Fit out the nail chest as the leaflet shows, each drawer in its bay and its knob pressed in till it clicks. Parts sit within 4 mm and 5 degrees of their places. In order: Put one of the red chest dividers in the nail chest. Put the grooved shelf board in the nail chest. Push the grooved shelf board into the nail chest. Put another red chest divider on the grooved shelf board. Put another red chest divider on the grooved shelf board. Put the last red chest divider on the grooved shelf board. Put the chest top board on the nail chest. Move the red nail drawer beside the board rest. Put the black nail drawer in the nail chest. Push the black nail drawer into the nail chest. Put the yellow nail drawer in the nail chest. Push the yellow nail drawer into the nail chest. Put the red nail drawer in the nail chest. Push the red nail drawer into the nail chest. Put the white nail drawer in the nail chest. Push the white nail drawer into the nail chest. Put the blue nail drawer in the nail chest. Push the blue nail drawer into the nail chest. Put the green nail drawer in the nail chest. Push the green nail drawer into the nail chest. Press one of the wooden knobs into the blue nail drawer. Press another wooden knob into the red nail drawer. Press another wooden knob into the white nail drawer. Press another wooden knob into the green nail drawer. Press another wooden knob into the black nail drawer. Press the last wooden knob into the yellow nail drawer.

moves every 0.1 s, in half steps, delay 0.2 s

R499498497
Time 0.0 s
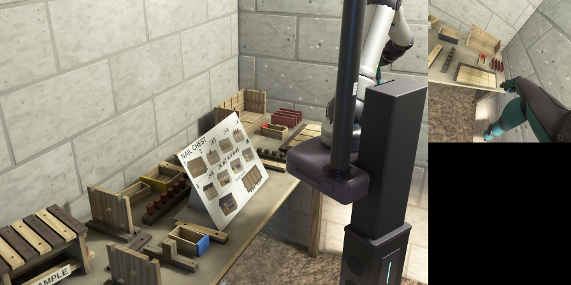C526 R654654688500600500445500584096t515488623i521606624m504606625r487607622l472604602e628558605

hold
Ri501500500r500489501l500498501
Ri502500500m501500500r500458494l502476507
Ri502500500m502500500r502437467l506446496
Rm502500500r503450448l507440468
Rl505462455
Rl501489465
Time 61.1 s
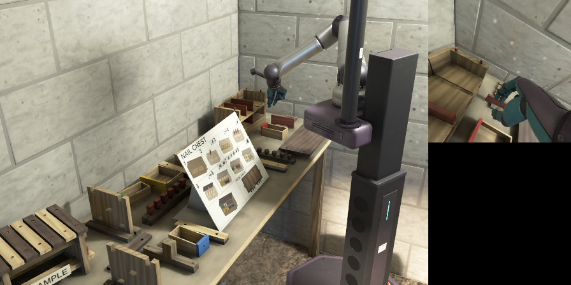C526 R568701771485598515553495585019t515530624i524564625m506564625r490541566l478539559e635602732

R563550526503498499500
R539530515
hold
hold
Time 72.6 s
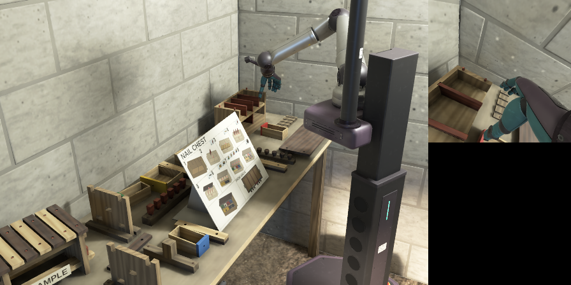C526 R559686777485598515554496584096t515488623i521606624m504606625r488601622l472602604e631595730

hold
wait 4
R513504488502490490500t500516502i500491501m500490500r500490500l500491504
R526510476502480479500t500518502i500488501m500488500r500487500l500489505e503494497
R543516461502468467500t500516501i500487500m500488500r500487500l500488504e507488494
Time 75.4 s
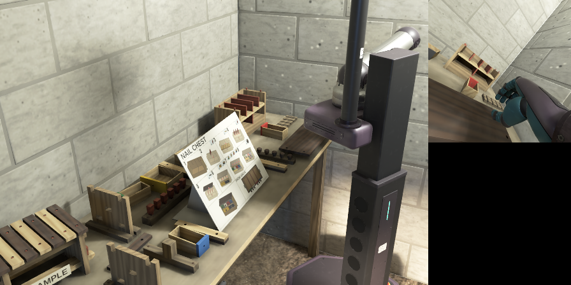C526 R615709733454573550447432551023t515528625i521566626m504566625r488567621l472569609e691611705

R542522463521470534500
R525514475514480520500
hold
hold
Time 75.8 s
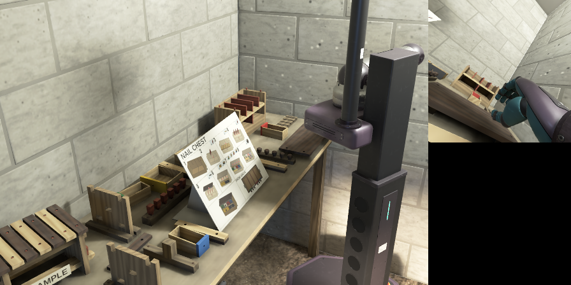C526 R625713724426549546459413526023t515527625i521566625m504566625r488567621l472569609e696627702

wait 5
R497498501
hold
hold
hold
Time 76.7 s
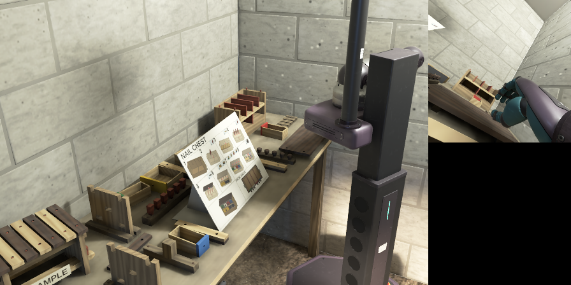C526 R625714723424546545460411523023t515527625i521566625m504566625r488567621l472569609e696630701

R496524499
R494548498501500503500
R492570499
R489576500
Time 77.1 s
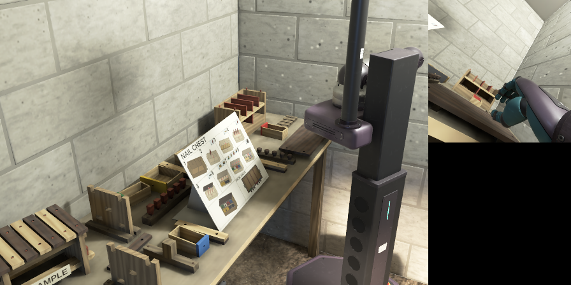C526 R625715723423546545461411523023t515527625i521566625m504566625r488567621l472569609e696630702

R483562504500502500500
R476544508e490544503
R471522514e492524503
R468510517
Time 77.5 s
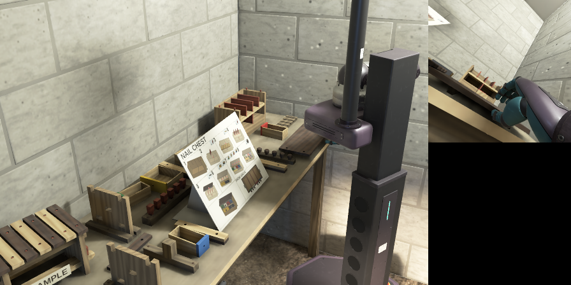C526 R623726724423545546462410523023t515527625i521566625m504566625r488567621l472569609e695643702

R468502517
R466500517
R466500517
R468500517t500498500
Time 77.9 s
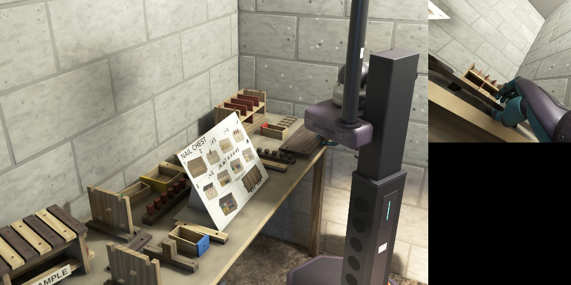C526 R618728726423545546462411523022t515528624i521566625m504566625r488567621l472569609e693646703

R476500512
hold
hold
Ri500495500m500495500r500496500l500495500
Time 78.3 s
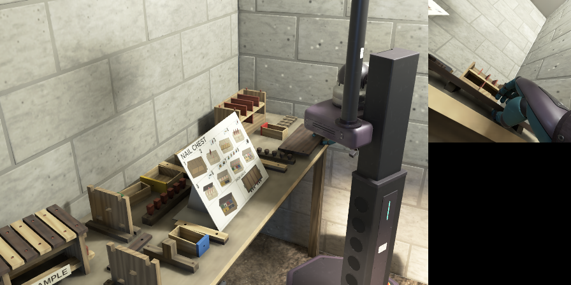C526 R614728729423545546462411523023t515528624i521566625m504566625r488567621l472569609e692647705

Rt500499500
Ri500494500m500494500r500495500l500495500
Ri500494500m500494500r500495500l500494500
Ri500494500m500494500r500495500l500494500
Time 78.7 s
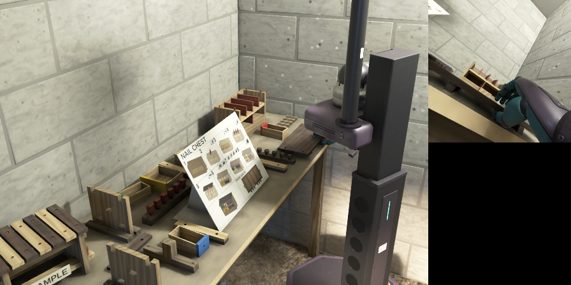C526 R614728729424545546461411523018t515528624i521562626m504562626r488564621l472565609e691647706

Ri500494500m500494500r500495500l501494500
Rt501505500i500497499m500498499r500492500l501493500
Rt502518495i499491496m500496497
Rt503529489i499486493m500493495
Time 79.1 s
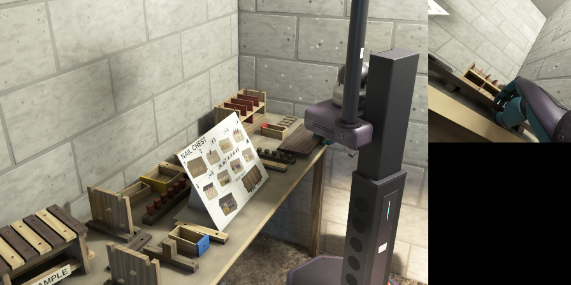C526 R614728729423545546462411523014t515528624i521557626m504557626r488557622l472558609e691647706

Rt504531487i499483492m501491495r501495498
Ri499483493m501489496r501493497l500499500
Rt503529488m501489495
hold
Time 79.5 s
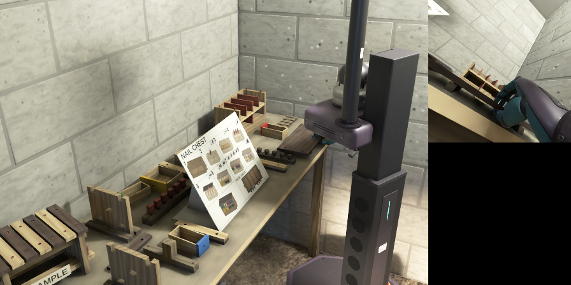C526 R614728729423544546462410522010t515532623i521556625m504558625r488555622l473553609e691647706

Rt503528489
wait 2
R500496500503500503500
R500490500511498511500
R500482500521498519500
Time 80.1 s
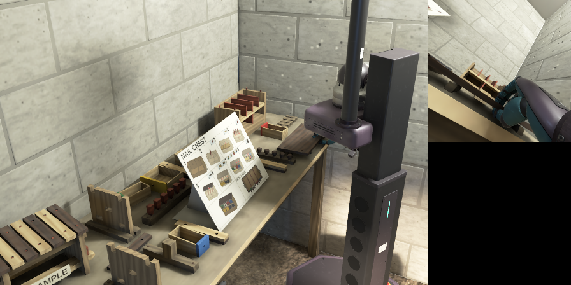C526 R613728729423543547463410522010t515532623i519557625m504558626r487555622l473552609e691647705

R501476498525498525500
R498466499526498527500e503538482
R496454500524500526500t502528488m500493497r501494497
R490430505523500524500
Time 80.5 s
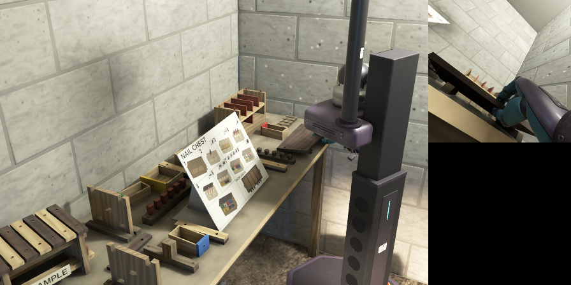C526 R613725729419530550472405511006t515533623i519555625m504554624r488553622l473552609e691652704

R484406507521498519500t502527489l500498499
R479382511516498515500t501526489i501483492
R473370513511496511500e513412511
R471364514506496507500e512400509
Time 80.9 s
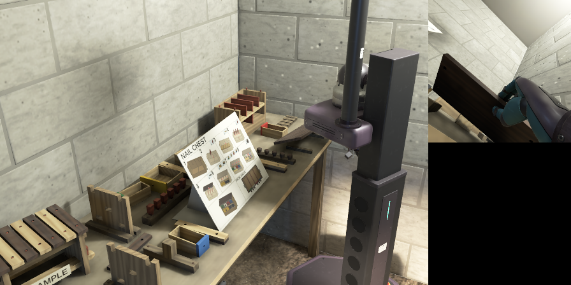C526 R612713731416514552483401499005t517535623i519556626m504554625r488552621l473552609e692653703

R470364516505496504500
R462368520505496504500
R452374524505496504500t498527489i495484493m500495498r500496498l502499499
R433388534503496503500
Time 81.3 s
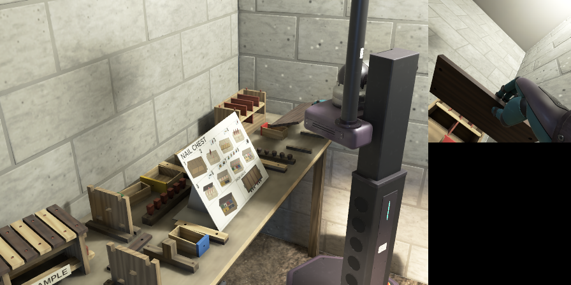C526 R608694733415509551486401495006t517533623i525555625m504554624r488552621l472552609e694637705

R416406545503496503500e469446529
R400430553501496503500t499525489i499481491m501494497e459474540
R391454561501496503500e448498551
R385472565501496503500e442518557
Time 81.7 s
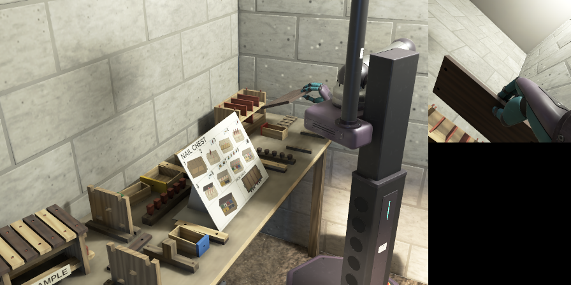C526 R596674740413508549487401493006t516534623i520557626m503554625r487552621l473552609e690623708

R381486568
R381492570501498503500
R379496569l501500500
R379496569500498500500
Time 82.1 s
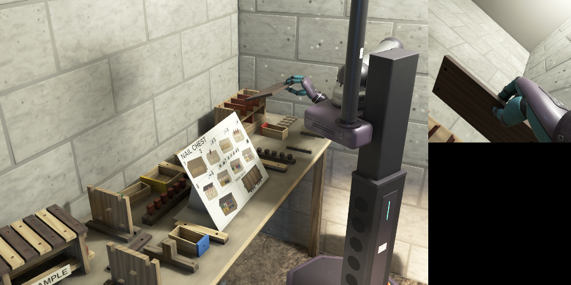C526 R578669750412507547488401492006t515534623i519556625m504554625r487552621l473552609e682623717

R379496569500498500500t499525490l499500500
R383496568e415532547
R389496564499498502500
R406496556
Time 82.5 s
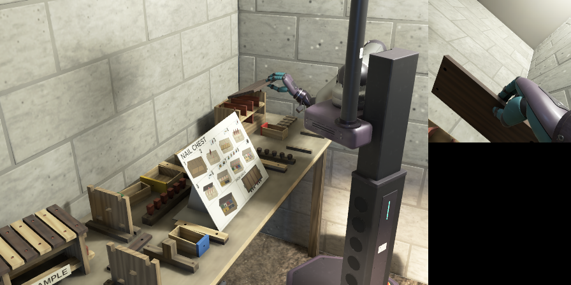C526 R559669762411507545488401492006t515534623i519556625m504554625r487552621l473553609e668628726

R426496542
R453498527
hold
hold
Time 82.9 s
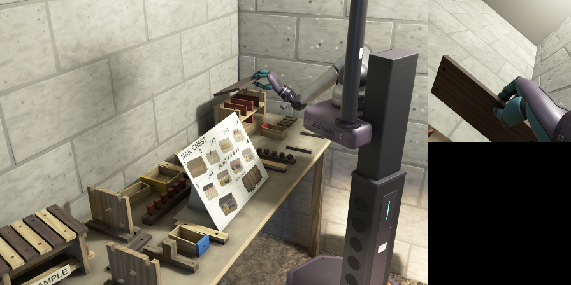C526 R544668771410507544489401492006t515534623i519556625m504554625r487552621l472553609e656632732

hold
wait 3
R503498497
hold
hold
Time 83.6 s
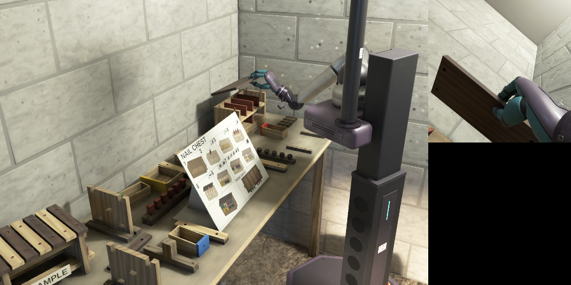C526 R542669772411507544489401492006t515534623i519556625m504554625r487552621l472553609e653633733

hold
hold
R499522497507498505500
R497548497510498508500t498525490l500498500
R495566496511496511500e469574503
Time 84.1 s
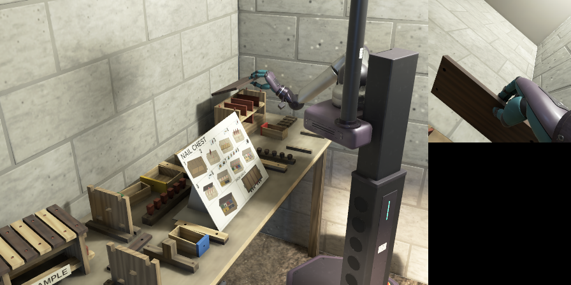C526 R542669772411507545489401492006t515534623i519556625m504554625r487552621l472553609e654633733

R494566498511498511500e468576500
R497556497510498508500e473564498
R500542496506498507500
R502526494
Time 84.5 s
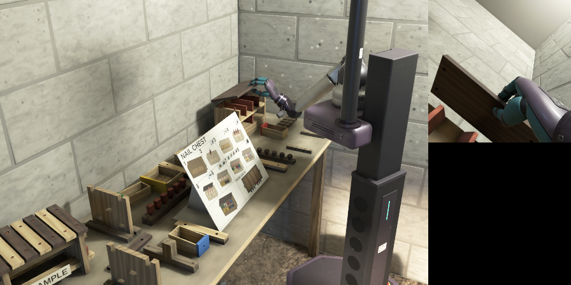C526 R541678772410500543494401486006t514533623i519556625m504554625r487552621l472553609e650642734

R501512496501500503500
hold
hold
hold
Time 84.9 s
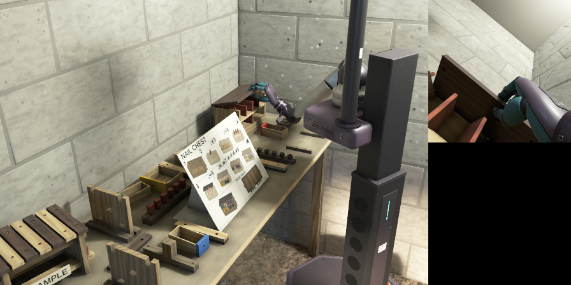C526 R541683772410498543495401485006t514533623i519556625m504554625r487552621l472553609e647648733

R504500495501500503500t498522492i501483493m500496498l502498499
R507502494t497519493i501484493r501497499
R509504493t497517494i501486494m500497498
R509504493501500503500i501487495m500498499l500499500
R509502493t497516495i500488495
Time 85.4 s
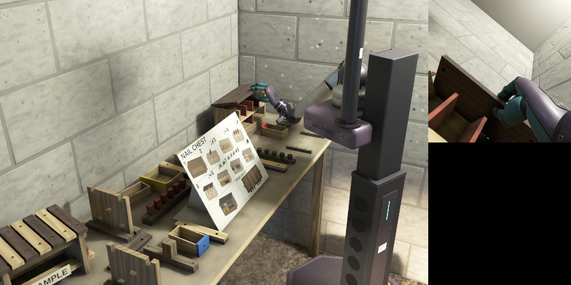C526 R542683771410497543496401484006t514533623i520555625m504554625r487552621l472552609e647648733

R510502491503500503500t497515495i499490496
R509502493m500499499r500498499
R509502493
R506504496499500497500t497515495i500490496l501499499
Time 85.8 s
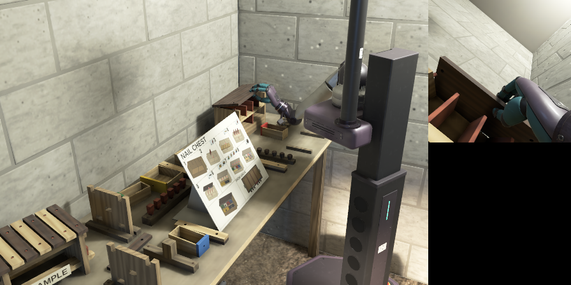C526 R543684771410496543497401484007t514532624i521555625m504554625r488552621l472552609e648649733

R505506498495500490500
R503510499491500486500
R503512499489500483500
R501514498489500483500
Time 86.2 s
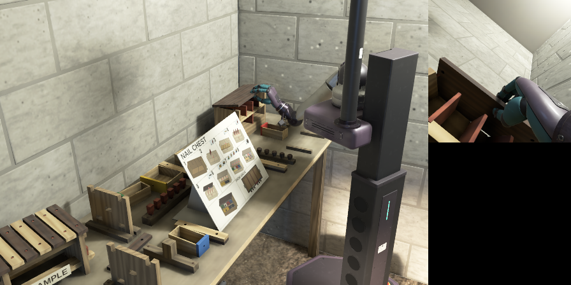C526 R544685770410497543496401484007t514532624i521555625m504554625r488552621l473552609e648649733

R500514500491500484500
R500514500493500484500
R498512499492500486500t499515495i499492497l500501501
R498510499494500487500
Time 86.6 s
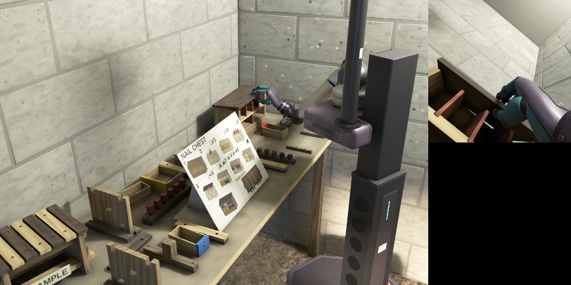C526 R544688770410508543487401490007t513532624i521555625m504554624r488552621l473551608e650645733

R498508499494500489500m500500501r500499500
R498508499
hold
hold
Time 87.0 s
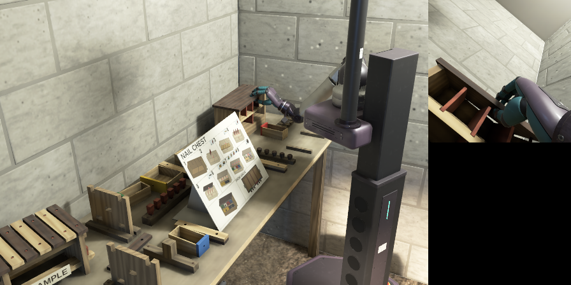C526 R544690770411515542480402494008t512532624i521555625m503555625r487552621l473553609e650642733

R501498498501500498500t501515495m501499499l500499500
hold
hold
Rt500508498i500495498
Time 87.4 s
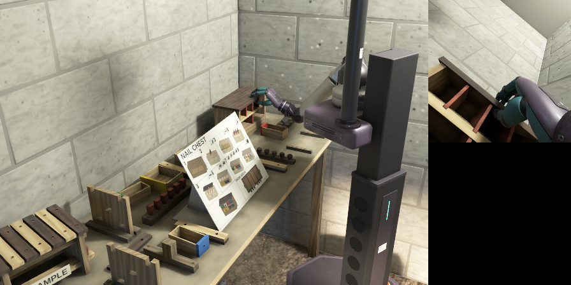C526 R543691770411518542478402495008t513532624i521555625m504555625r487551621l473552609e650642733

Rt499500500i500499500m499500500r500501500l500501500
Rt500498500i500502500m499502500r500503500l500503500
Rt500497499i500505500m500505500r500505500l500505500
Rt500493500i500512500m500513501r500510500l499513500
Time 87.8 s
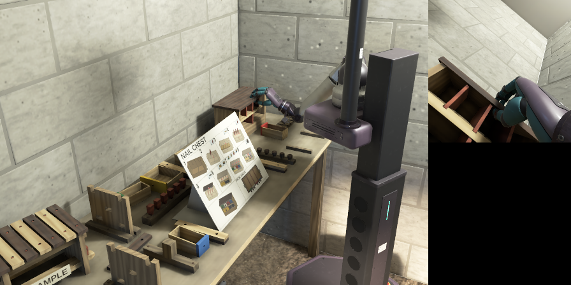C526 R543691770411518542478403495009t513530624i521555625m504555625r487551621l473552609e650642733

Rt501493500m500511500l500515500
Rt502498501m500507500r500510500l499511500
Rt502502500i500502500r500507501l500506500
R512496492t501503500
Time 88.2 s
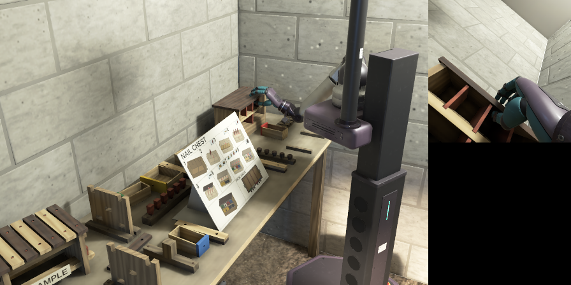C526 R543691770411518542478403495023t513525624i521564625m504564625r487559621l473561610e650641734

R532492483e529492492
R551488475r500501500e544486487
R558486471
R548488476
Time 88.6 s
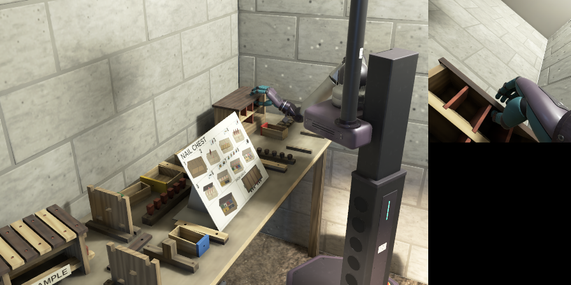C526 R545691770411518542478403495027t515526624i521568625m504567625r487567622l473570609e652641733

R530494484
hold
hold
hold
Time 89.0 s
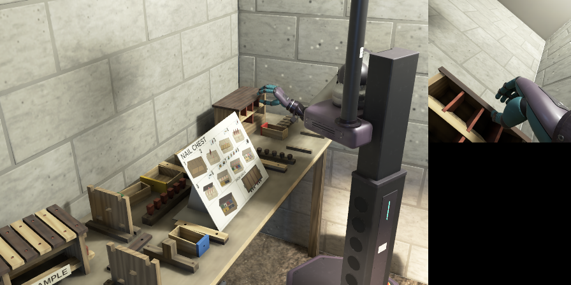C526 R553689766411518542478403495026t515526624i521568625m504567625r487568622l473570609e658638731

hold
Rt500496501i500505501m500502500r500499499
R501498498t500485502i501517502m500512502r501488493l501494498
Rt500472501i502530501m501526502r502477477l505477488
Rt500470499i502530498m502531501r502474457l507469468
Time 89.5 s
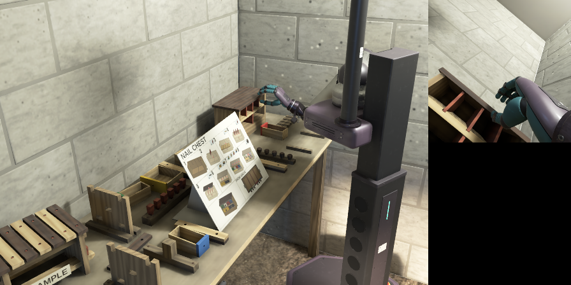C526 R553689766411518542478403495031t515524625i521571626m504569625r488567621l473570609e659638731

Rt500477497m502526498r503486455l505477459
Ri501509497r501497474l502492467
Ri500503499r500501489l500500485
Rr500501496l500502494
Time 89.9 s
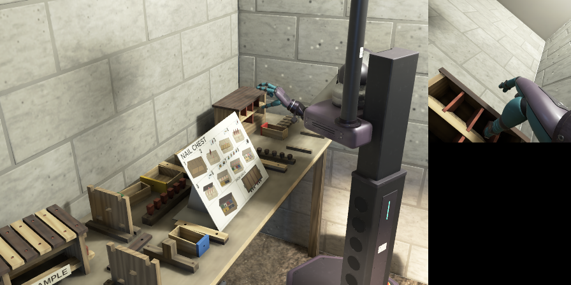C526 R553689766411518542478403495094t515493624i523603625m505600627r491539578l479538578e659638731

R501498498499498497500t500505501i500495500m500494500l500501496
R504502495500492489500t500511501i500488501m500488500l500501497
R509508493500484478500t500508501i500492500m500488500
R515514489501474464500t500505500i500496500m500495500
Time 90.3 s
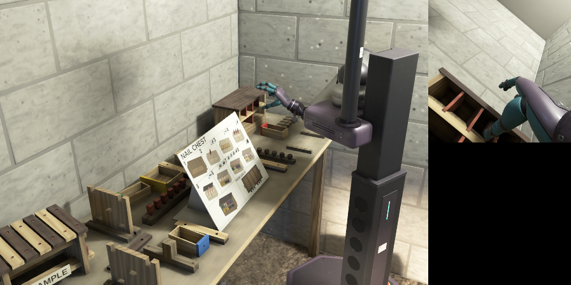C526 R553689766411519542477403495095t515491624i523600625m506602625r490540566l479539560e659638731

R520520486501464453500t500501500i501500500
R525522484502458445500t500509501i500495501m500497500r500500499l500500499
R526526482502454439500t500503500i500498500m501498500r499500500l500500501
R526526482501452436500t500508501i499497500m500496500r500500499l500500499
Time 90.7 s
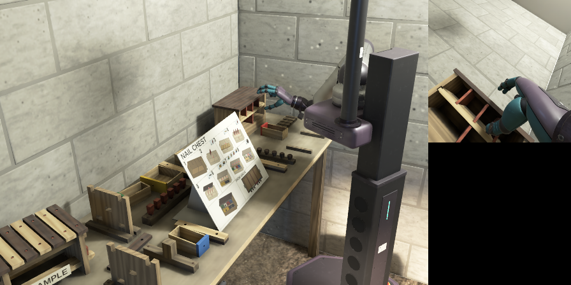C526 R556692764411536528460409490080t515499624i524594626m506594625r490541566l479539559e657627732

R524526482504452435500t500497500i500502500m500499500r500500501l500500501e422402497
R524528482510452435500t500498500i500501500m500501500e416416495
R525528480518452438500t500497499e413426492
R523528479527452442500t500499499m500501500e412432489
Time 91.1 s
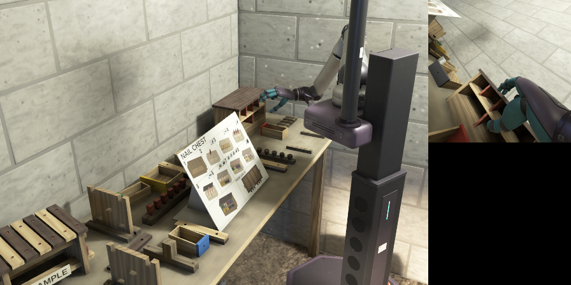C526 R560698760424565507436428475073t515503625i523592626m506591625r490540566l478539560e647610733

R522530476534452445500e413438486
R523530475538452446500l500500499e415440480
R523532473539452449500
R523530475538454452500
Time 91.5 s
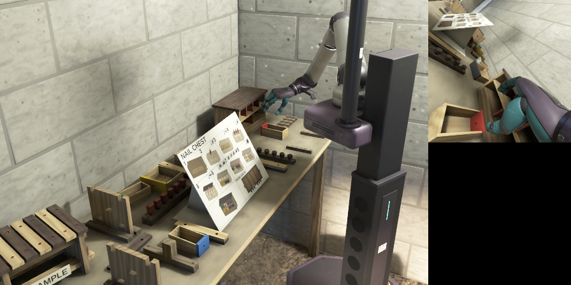C526 R565704756448586501427456448075t515502624i523592626m506592625r490540567l478539560e633598731

R520528476536458458500
R516522481529464464500
R513516484523472473500
R508510490514482482500
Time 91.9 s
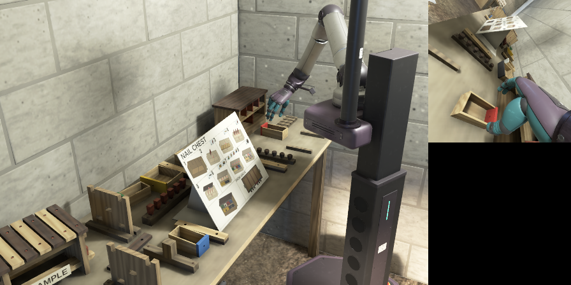C526 R569709753471595510436488425075t515502624i523592626m506592625r490540567l478539559e620590727

hold
hold
hold
hold
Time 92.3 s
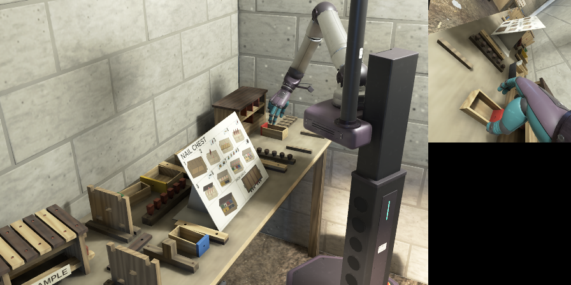C526 R570711751480597515443500418075t515502624i523592626m506592625r490540567l478539559e613587725

R501518498
R500538500501502503500
R499556502
R499560502e505550526
R500556500
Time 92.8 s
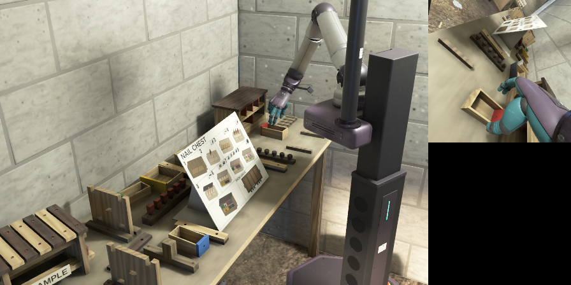C526 R570714752480597515443500418075t515502624i523592626m506592625r490540567l478539559e613588726

R500548500
R501532498
hold
hold
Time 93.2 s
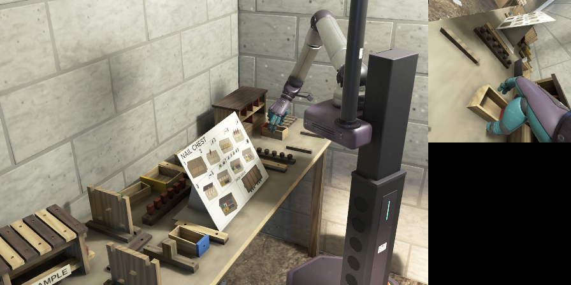C526 R570723752479597515442500418075t515502624i523592626m506592625r490540567l478539559e613596729

Rt500506500i500497500m500495500
hold
Rt500506500i500497500m500495500
Rt500505500i500497500m500495500
